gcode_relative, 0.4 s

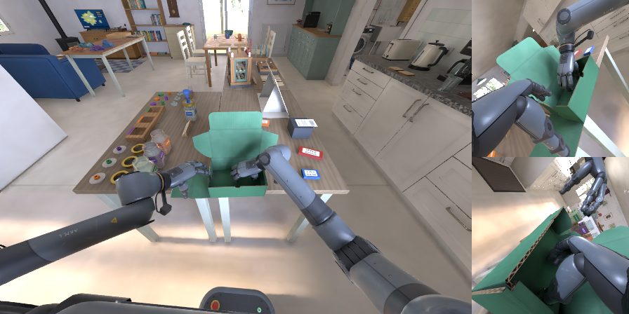R 565 -1 840, 28 8 -96, -14 99 5, 59, tips 15 5 123, 27 81 124, 6 81 124, -16 81 121. L 463 179 932, 29 -15 -95, -77 55 -32, 96, tips 17 12 122, 29 -105 124, 6 -106 125, -18 -106 121. Base. Head 4 45. Camera 127 6 1421, 70 5 -71, 7 -100 0

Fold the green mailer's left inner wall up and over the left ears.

T1 G91 G1 X0.0 Y0.0 Z0.0 A0.0 B0.0 C0.0 S61.7
T1 M100 (thumb) 1.5 5.4 0.9
T2 G91 G1 X-50.0 Y57.6 Z-24.3 A-3.7 B-15.3 C-12.9 S96.0
T2 M100 (middle) 0.0 -1.1 -0.5
